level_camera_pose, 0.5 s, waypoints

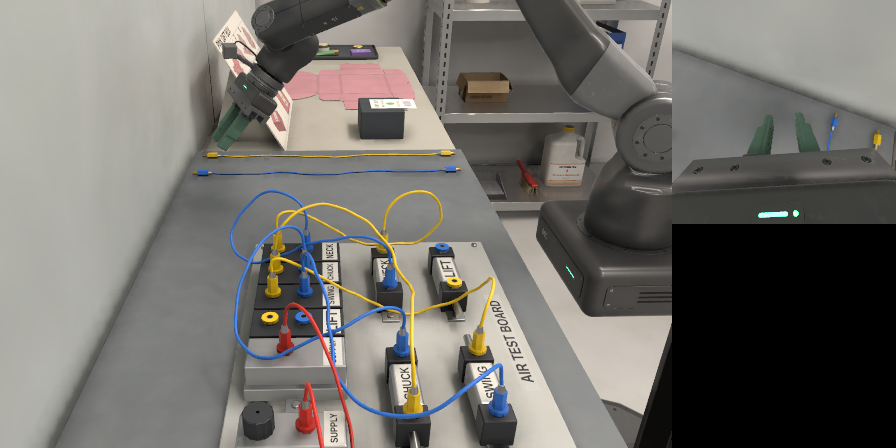R -214 404 1110, -61 77 -17, -41 -13 90, 27. Base. Camera 524, 0 47 88, 100 0 0
R446601527439577483459487590027 B500500500

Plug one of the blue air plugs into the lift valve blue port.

R432619554418557498497500600027
